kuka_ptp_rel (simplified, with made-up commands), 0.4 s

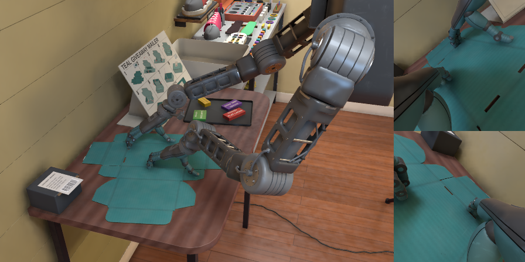R joints 39 11 -50 45 45 -33 -11, 649 -99 837, 2 1 -100, 86 51 2, 96, tips 16 -37 105, 21 130 107, 4 130 108, -13 131 105. L joints 19 12 -53 79 -8 -56 55, 513 21 837, 2 -1 -100, -100 7 -2, 96, tips 14 37 105, 21 -130 107, 4 -131 107, -13 -130 105. Torso joints 611. Base. Camera 71 1099 1741, 26 -80 -54, -95 -30 -2

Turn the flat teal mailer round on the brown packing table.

R: PTP_REL {A1 -11.18, A2 4.08, A3 1.36, A4 20.50, A5 -20.83, A6 -6.32, A7 22.57}
R: SET_thumb({thumb_x -0.7, thumb_y 1.0, thumb_z 0.0})
L: PTP_REL {A1 -3.99, A2 11.30, A3 0.17, A4 10.73, A5 5.01, A6 2.55, A7 -3.20}
L: SET_thumb({thumb_x 0.4, thumb_y -1.2, thumb_z 1.0})
L: SET_middle({middle_x 0.6, middle_y -0.4, middle_z 1.0})
